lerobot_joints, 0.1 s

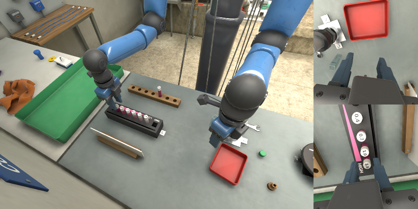R joints 5 9 92 0 -101 -99, 491 -250 107, 0 0 -100, 100 8 0, 31. L joints -5 5 103 0 -108 72, 459 183 140, 0 0 -100, 92 -39 0, 50. Torso joints 815. Base. Camera 732 153 624, -48 -37 -79, -51 86 -9
{"right_j1.pos": 4.7, "right_j2.pos": 9.0, "right_j3.pos": 91.9, "right_j4.pos": 0.1, "right_j5.pos": -100.7, "right_j6.pos": -99.3, "right_grip.pos": 33, "left_j1.pos": -5.0, "left_j2.pos": 4.7, "left_j3.pos": 103.3, "left_j4.pos": -0.1, "left_j5.pos": -108.2, "left_j6.pos": 72.2, "left_grip.pos": 54, "t1.pos": 815.3, "forward.pos": 0.0, "left.pos": 0.0, "turn_left.pos": 0.0}

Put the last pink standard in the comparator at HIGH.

{"right_j1.pos": 2.2, "right_j2.pos": 5.6, "right_j3.pos": 100.8, "right_j4.pos": 0.1, "right_j5.pos": -106.4, "right_j6.pos": -96.8, "right_grip.pos": 33, "left_j1.pos": -4.9, "left_j2.pos": 4.6, "left_j3.pos": 103.5, "left_j4.pos": -0.1, "left_j5.pos": -108.2, "left_j6.pos": 72.2, "left_grip.pos": 54, "t1.pos": 815.2, "forward.pos": 0.1, "left.pos": 0.0, "turn_left.pos": 0.0}
